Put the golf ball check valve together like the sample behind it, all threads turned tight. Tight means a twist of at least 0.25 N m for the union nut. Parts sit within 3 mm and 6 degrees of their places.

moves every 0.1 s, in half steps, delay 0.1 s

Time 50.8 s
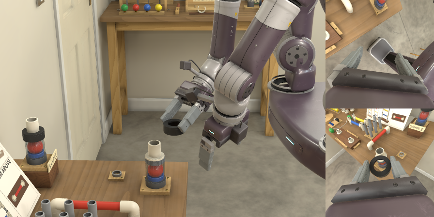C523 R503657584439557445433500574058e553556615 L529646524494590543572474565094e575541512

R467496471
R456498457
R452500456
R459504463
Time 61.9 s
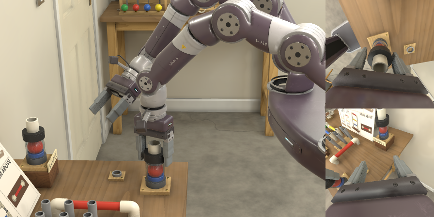C523 R452662614437557447436500577076e531575631 L491676573500600500409500541070e540576549

L502498498498394500500
L502498498498394500500
L502498498500394500500
L502498498500394500500
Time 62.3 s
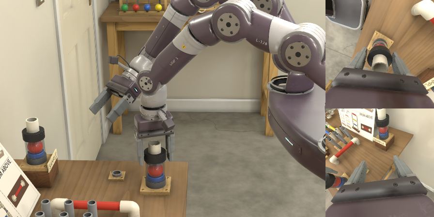C523 R452662614437557447436500577076e531575631 L491676573500600500406500466070e540576549

L502498498500392500500
L502498500500392500500
L502498500500394500500
L502498498498394500500
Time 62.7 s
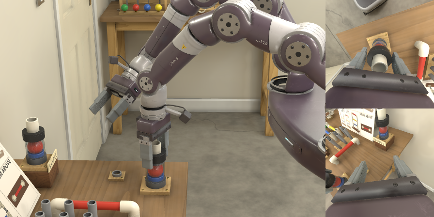C523 R452662614437557447436500577076e531575631 L491676573500600500457500410070e540576549

L502498498498394500500
L502498498500394500500
L504498498500394500500
L504498498500394500500
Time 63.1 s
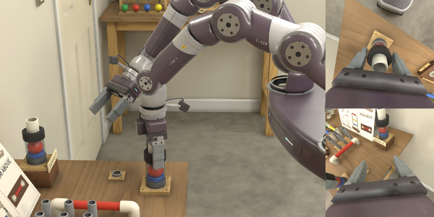C523 R452662614437557447436500577076e531575631 L491676573500600500532500405070e540576549

L502500500500394500500
L502500500500394500500
L502498498500420500500
L502498498500462500500
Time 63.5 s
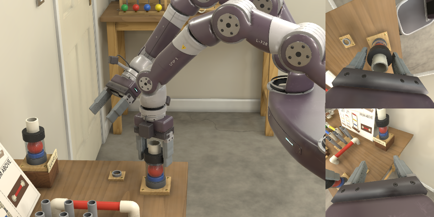C523 R452662614437557447436500577076e531575631 L491676573500600500589500455070e540576549

hold
L504498498500500500484
hold
hold
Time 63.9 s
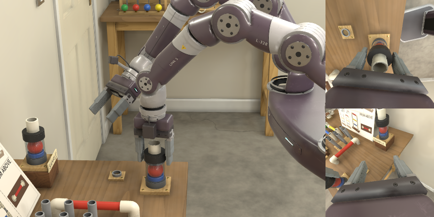C523 R452662614437557447436500577076e531575631 L491676573500600500596500470060e540576549

hold
hold
L504498498500528502500
L504498498500568502500
L504498498500596500500
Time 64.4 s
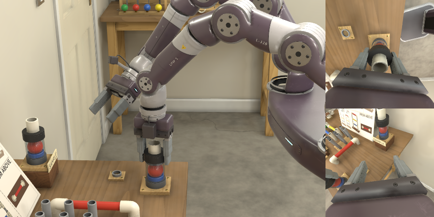C523 R452662614437557447436500577076e531575631 L491676573500600500593500464060e540576549

L504498498500606500500
L504498498502608500500
L504498498502608500500
L504498498502608500500
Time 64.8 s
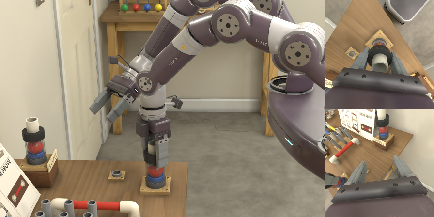C523 R452662614437557447436500577076e531575631 L491676573500600500546500411060e540576549

L504498498502608500500
L504498498502608500500
L504498498502606500500
L506498498502606500500
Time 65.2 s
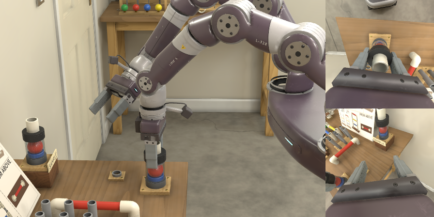C523 R452662614437557447436500577076e531575631 L491676573500600499470499404060e540576549

L506498498502608500500
L506498496502608500500
L506498496502608498500
L504498496502608498500
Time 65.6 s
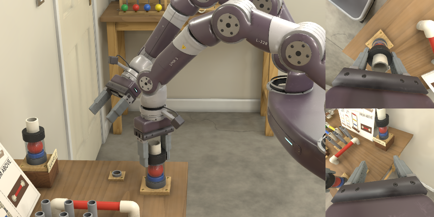C523 R452662614437557447436500577076e531575631 L491676573499600499412499452060e540576549

L504498496502608498500
L504498496502608498500
L504498496502608498500
L504498496502606500500
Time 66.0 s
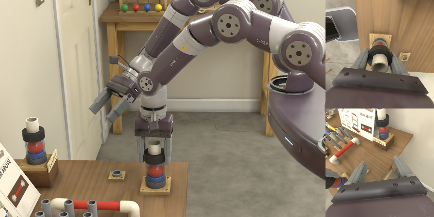C523 R452662614437557447436500577076e531575631 L491677573499600500404500527059e540576549

L504498496500606500500
L504498496500608500500
L504498496500608500500
L502498496500608500500
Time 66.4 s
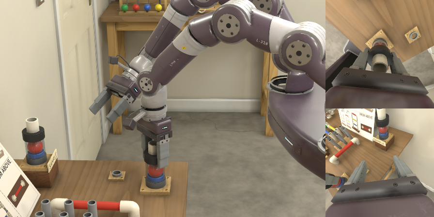C523 R452662614437557447436500577076e531575631 L491677573500600500450500587059e540576549

L502498496502606500500
L502498496502580500500
L502498496500540500500
hold
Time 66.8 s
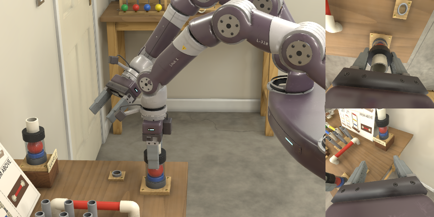C523 R452662614437557447436500577076e531575631 L491677573500600500518500598059e540577549

hold
L502498496502500500511
hold
L502498498500500500500
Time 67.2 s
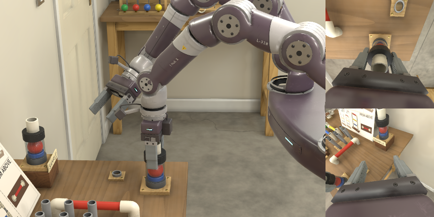C523 R452662614437557447436500577076e531575631 L491677573500600500522500597071e540577549

hold
L502496500500490500500
L502496500500454500500
L502498498500416500500
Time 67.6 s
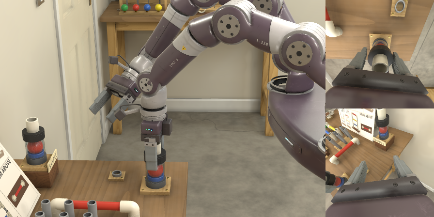C523 R452662614437557447436500577076e531575631 L491677573500600500520500598070e540577549

L502500498500396500500
L502498498498394500500
L502498500498394500500
L502498500500394500500
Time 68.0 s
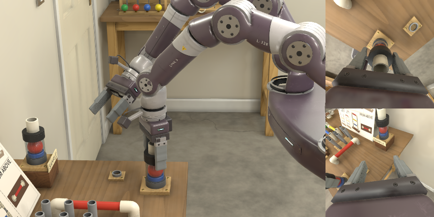C523 R452662614437557447436500577076e531575631 L491677573500600500454500589070e540577549

L504498498500394500500
L504498498498394500500
L502498498498394500500
L502498498500394500500
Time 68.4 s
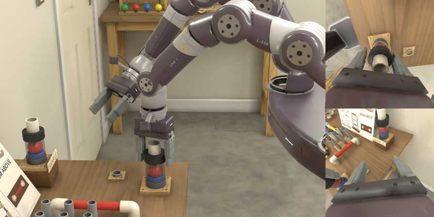C523 R452662614437557447436500577076e531575631 L491677573500600500405500532070e540577549

L502498498500394500500
L502498498500394500500
L502498500498394500500
L502498500498394500500
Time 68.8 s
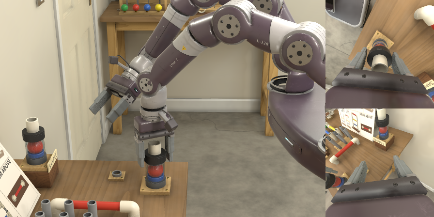C523 R452662614437557447436500577076e531575631 L491677573500600500410500457070e540577549

L502498500500394500500
L502498498500392500500
L502498498500392500500
L502498498500394500500
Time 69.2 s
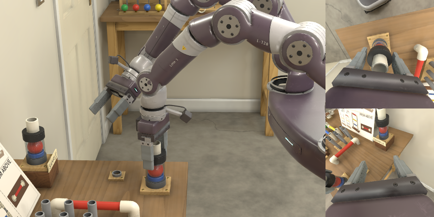C523 R452662614437557447436500577076e531575631 L491677573500600500466500406070e540577549

L504498498500394500500
L504498498500394500500
L502498498498394500500
L502498498498394500500
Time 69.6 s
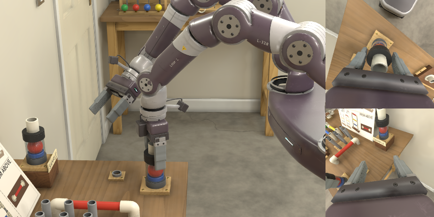C523 R452662614437557447436500577076e531575631 L491677573500600500541500409070e540577549

L502498500500394500500
L502498500500404500500
L502498498500440500500
hold
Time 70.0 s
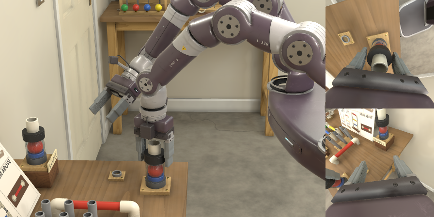C523 R452662614437557447436500577076e531575631 L491677573500600500592500461070e540577549

hold
L502498498500500502484
hold
hold
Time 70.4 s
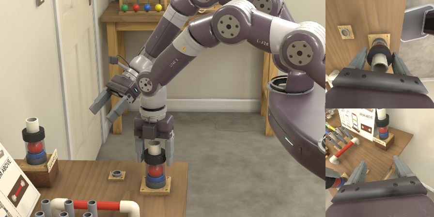C523 R452662614437557447436500577076e531575631 L491677573500600500596500470060e540577549

L504498498500502500500
L504498498500510500500
L504498498500548500500
L504498498500586500500
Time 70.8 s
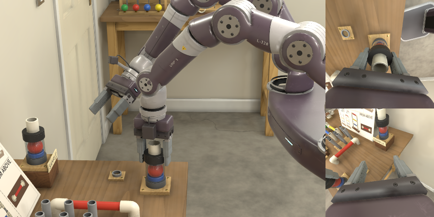C523 R452662614437557447436500577076e531575631 L491677573500600500593500464060e540577549

L504498498502604500500
L504498498502606500500
L504498498502608500500
L506498498502608500500
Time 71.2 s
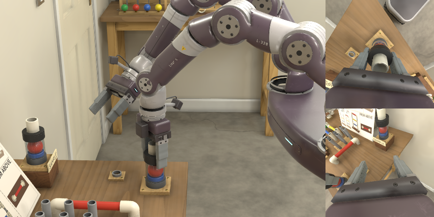C523 R452662614437557447436500577076e531575631 L491677573500600500546500411060e540577549

L506498498502608500500
L506498498502608500500
L506498498502608500500
L506498496502608500500
